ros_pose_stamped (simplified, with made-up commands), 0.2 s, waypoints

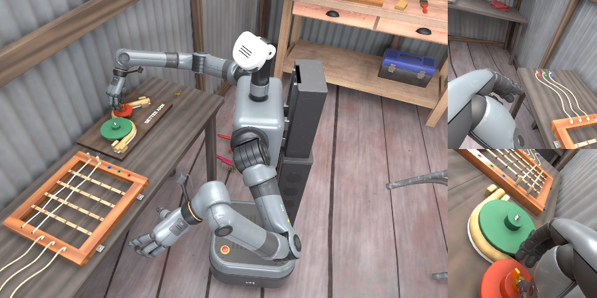R 678 -255 95, 0 -1 -100, 34 94 -1, 25, tips 6 32 120, 26 73 124, 6 73 124, -13 40 66. L 334 478 278, 70 -35 -63, -35 -93 12, 96, tips 17 13 122, 29 -106 123, 6 -107 125, -18 -107 121. Base. Camera 90 928 1077, 6 -69 -72, -100 -9 1
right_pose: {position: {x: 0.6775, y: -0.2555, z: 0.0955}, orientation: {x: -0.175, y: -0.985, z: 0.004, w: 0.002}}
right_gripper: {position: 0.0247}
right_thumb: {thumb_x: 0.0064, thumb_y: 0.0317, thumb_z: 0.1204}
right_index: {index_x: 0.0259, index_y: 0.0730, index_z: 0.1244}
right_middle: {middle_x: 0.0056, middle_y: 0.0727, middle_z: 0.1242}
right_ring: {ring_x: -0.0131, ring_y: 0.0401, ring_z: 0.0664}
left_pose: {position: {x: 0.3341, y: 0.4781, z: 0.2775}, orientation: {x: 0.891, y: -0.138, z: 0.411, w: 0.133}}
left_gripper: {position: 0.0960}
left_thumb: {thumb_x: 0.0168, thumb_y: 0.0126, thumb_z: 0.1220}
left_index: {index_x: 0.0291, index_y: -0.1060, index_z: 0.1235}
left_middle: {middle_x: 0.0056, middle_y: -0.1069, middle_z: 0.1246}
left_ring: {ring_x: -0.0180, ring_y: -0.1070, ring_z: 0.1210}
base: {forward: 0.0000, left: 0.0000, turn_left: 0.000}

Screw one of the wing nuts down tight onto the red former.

right_pose: {position: {x: 0.6792, y: -0.2622, z: 0.0934}, orientation: {x: -0.172, y: -0.985, z: 0.000, w: 0.005}}
right_gripper: {position: 0.0188}
right_thumb: {thumb_x: 0.0114, thumb_y: 0.0367, thumb_z: 0.1204}
right_index: {index_x: 0.0258, index_y: 0.0731, index_z: 0.1243}
right_middle: {middle_x: 0.0056, middle_y: 0.0728, middle_z: 0.1243}
right_ring: {ring_x: -0.0132, ring_y: 0.0403, ring_z: 0.0661}
left_pose: {position: {x: 0.3346, y: 0.4797, z: 0.2765}, orientation: {x: 0.891, y: -0.137, z: 0.411, w: 0.134}}
base: {forward: -0.0003, left: 0.0000, turn_left: 0.000}
